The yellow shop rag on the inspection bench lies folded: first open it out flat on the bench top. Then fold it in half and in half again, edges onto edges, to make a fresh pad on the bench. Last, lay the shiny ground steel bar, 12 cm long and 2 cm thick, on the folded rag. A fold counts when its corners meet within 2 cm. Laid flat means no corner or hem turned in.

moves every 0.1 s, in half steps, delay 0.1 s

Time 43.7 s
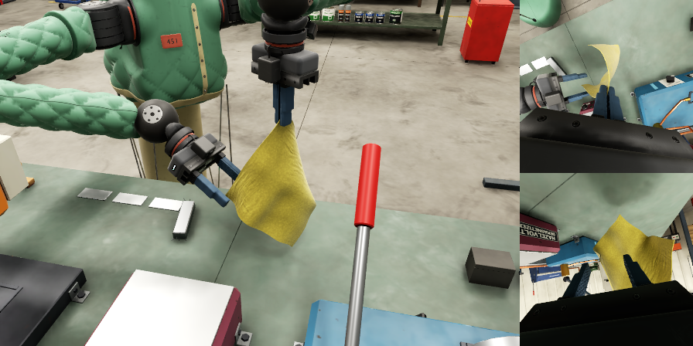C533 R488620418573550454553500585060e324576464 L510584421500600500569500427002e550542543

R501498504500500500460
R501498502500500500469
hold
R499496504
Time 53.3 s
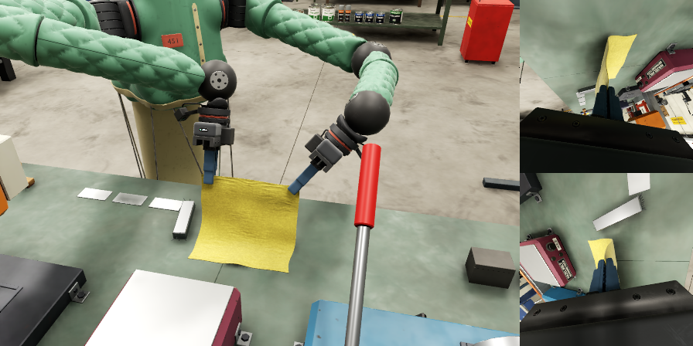C533 R471632445490590458522543588002e356543460 L516631434433571481479457412002e582603568

R512558559494500502500 L515560560492500502500
R512556557492500502500 L512556557492500502500
R510550551492500502500 L510552551492500502500
R510546549492500502500 L512548549492500500500
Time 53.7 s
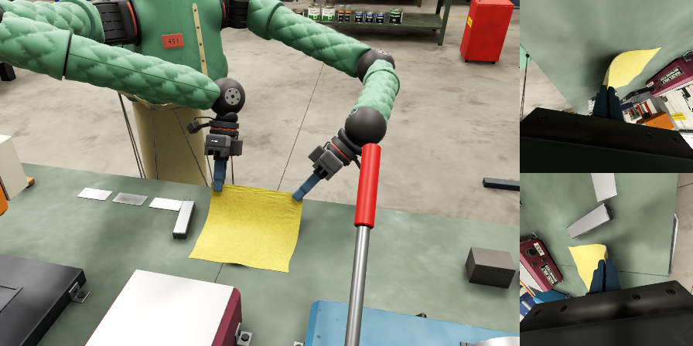C533 R475646457489588454521548585002e367548457 L519644446431569478480453414002e589613581

R508544543492500502500 L511544547492502500500
R507540542492500502500e555524495 L510540543492500502500
R504524528e541516499 L506524528
R501504510 L501504510498500501500
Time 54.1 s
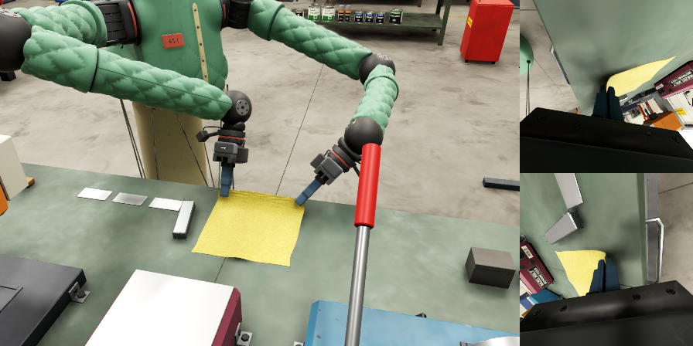C533 R477656466488585449520553583002e378553456 L521655456431567474480447417002e594620593

hold
R496496499 L498496499
hold
R498498501
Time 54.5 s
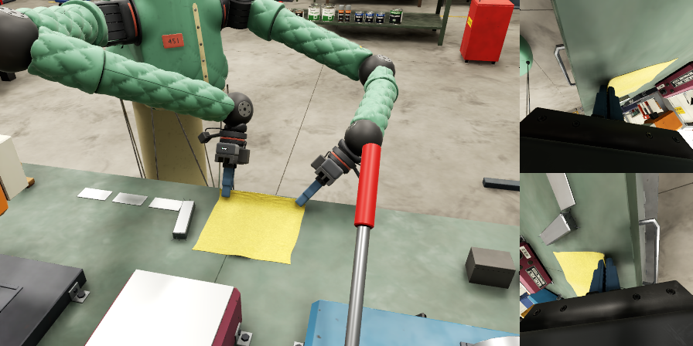C533 R477657468488585448520553582002e379553456 L522656457430567473481447418002e594621594

R499496502500500500523 L501494502500500500523
L501494502
R499494502 L499492502
R499494504 L500492506
